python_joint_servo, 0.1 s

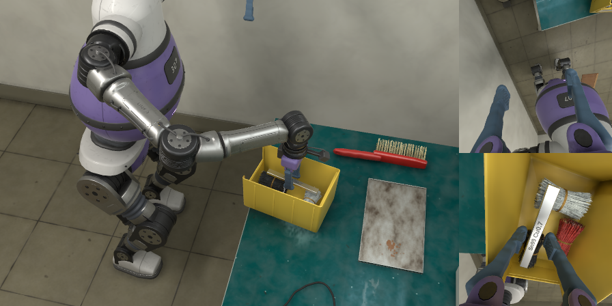R joints 74 34 -80 70 -103 86 -133, 597 -261 71, 0 0 -100, -21 -98 0, 32. L joints 118 31 -86 104 -62 101 -103, 395 111 382, 0 0 -100, 0 -100 0, 100. Torso joints 194. Camera 716 -1419 1423, -17 66 -73, 97 24 -1
right.servo_j([1.290, 0.596, -1.397, 1.220, -1.793, 1.500, -2.318])
right.gripper.move(0.032)
left.servo_j([2.056, 0.536, -1.496, 1.821, -1.079, 1.767, -1.792])
left.gripper.move(0.100)
torso.move(0.194)

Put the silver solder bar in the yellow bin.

right.servo_j([1.290, 0.596, -1.397, 1.221, -1.793, 1.500, -2.318])
